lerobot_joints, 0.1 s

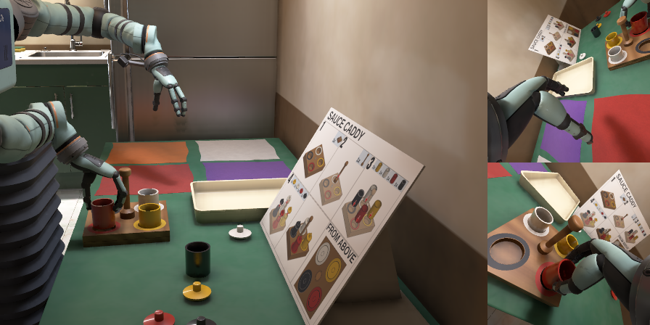R joints 39 57 -75 138 43 -108 126, 327 -176 74, 0 -4 -100, 100 -5 0, 40, tips 12 9 105, 18 62 105, 4 63 105. L joints 58 72 -61 122 84 -57 36, 439 173 201, 0 0 -100, -70 72 0, 81, tips 13 10 103, 18 -89 104, 3 -89 105. Torso joints 311. Base. Camera 531 -1219 483, 8 95 -29, 100 -8 1
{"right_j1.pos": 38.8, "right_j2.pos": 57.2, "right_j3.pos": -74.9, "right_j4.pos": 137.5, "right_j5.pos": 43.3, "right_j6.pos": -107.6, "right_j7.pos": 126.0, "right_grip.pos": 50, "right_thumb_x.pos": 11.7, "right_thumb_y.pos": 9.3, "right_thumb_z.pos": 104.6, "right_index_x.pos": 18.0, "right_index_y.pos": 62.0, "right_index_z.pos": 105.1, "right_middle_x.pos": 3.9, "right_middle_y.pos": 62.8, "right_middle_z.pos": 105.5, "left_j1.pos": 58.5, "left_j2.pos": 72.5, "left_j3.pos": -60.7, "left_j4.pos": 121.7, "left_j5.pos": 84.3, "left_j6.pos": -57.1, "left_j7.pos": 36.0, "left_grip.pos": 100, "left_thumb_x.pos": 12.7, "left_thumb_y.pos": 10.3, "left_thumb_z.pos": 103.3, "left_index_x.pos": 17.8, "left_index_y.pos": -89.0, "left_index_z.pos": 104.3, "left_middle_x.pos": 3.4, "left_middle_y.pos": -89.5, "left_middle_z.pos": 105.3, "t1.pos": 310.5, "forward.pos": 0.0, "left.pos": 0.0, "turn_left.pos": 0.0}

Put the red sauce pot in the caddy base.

{"right_j1.pos": 38.5, "right_j2.pos": 56.9, "right_j3.pos": -75.2, "right_j4.pos": 137.0, "right_j5.pos": 42.4, "right_j6.pos": -107.1, "right_j7.pos": 125.8, "right_grip.pos": 31, "right_thumb_x.pos": 12.8, "right_thumb_y.pos": 17.4, "right_thumb_z.pos": 104.4, "right_index_x.pos": 17.6, "right_index_y.pos": 58.7, "right_index_z.pos": 104.8, "right_middle_x.pos": 3.1, "right_middle_y.pos": 59.4, "right_middle_z.pos": 105.0, "left_j1.pos": 58.5, "left_j2.pos": 72.5, "left_j3.pos": -60.7, "left_j4.pos": 121.7, "left_j5.pos": 84.3, "left_j6.pos": -57.1, "left_j7.pos": 36.0, "left_grip.pos": 100, "left_thumb_x.pos": 12.7, "left_thumb_y.pos": 10.2, "left_thumb_z.pos": 103.3, "left_index_x.pos": 17.8, "left_index_y.pos": -89.0, "left_index_z.pos": 104.3, "left_middle_x.pos": 3.4, "left_middle_y.pos": -89.4, "left_middle_z.pos": 105.3, "t1.pos": 310.6, "forward.pos": -0.1, "left.pos": 0.1, "turn_left.pos": 0.0}
